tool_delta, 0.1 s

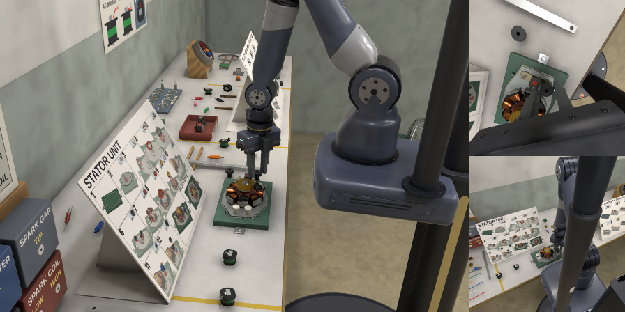R 73 617 1116, 0 100 0, 85 0 53, 31. Base. Camera 1483, 1 46 89, 100 -2 0

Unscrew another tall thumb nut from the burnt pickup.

R500499499500500558509 B500500500
